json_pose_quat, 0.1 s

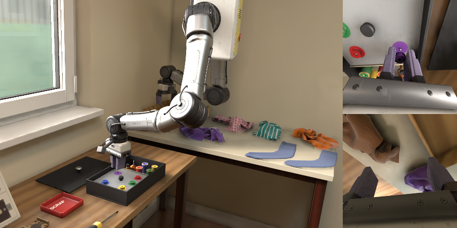R 290 -312 197, 0 0 -100, -62 -78 -1, 94. L 307 358 76, 0 0 -100, 89 -45 0, 19. Base. Camera -171 1535 638, 22 -94 -26, -97 -24 6
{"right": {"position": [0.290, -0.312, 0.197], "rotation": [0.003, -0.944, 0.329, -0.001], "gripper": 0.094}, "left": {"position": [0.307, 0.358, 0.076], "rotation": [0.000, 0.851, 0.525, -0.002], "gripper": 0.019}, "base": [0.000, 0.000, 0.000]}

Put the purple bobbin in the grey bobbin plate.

{"right": {"position": [0.291, -0.312, 0.197]}, "left": {"position": [0.307, 0.357, 0.074], "rotation": [-0.001, 0.851, 0.525, -0.001], "gripper": 0.000}}
